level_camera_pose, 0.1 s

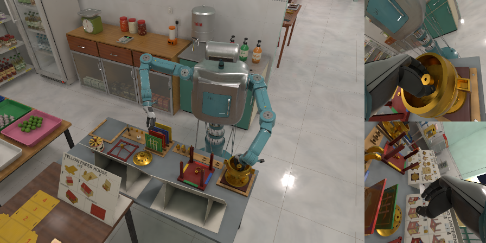R -228 1157 1321, -23 92 -33, 50 -18 -85, 28, tips 15 25 124, 20 68 125, 4 68 125. L 349 1277 1074, 0 100 -1, 30 -1 -95, 32, tips 17 -23 124, 21 -71 125, 4 -69 125. Base. Camera 1404, 0 64 77, 100 1 0
R443789580477592467550482415028t500500500i500500500m500500500 L587819518500600499530499405032t500500500i500500500m500500500 B500500500

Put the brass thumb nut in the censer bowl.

L587819519500600499572499431034t500501500m500499500
